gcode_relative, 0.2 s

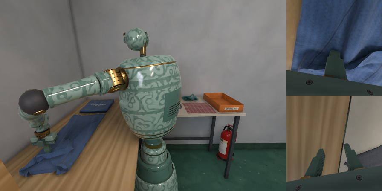R 474 -383 966, 18 -3 -98, -50 -87 -6, 43. L 339 531 828, 0 1 -100, -64 -76 -1, 0. Base. Camera -504 629 1357, 65 -70 -31, -74 -67 -4

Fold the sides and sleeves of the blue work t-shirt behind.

T2 G91 G1 X-20.5 Y0.3 Z-1.0
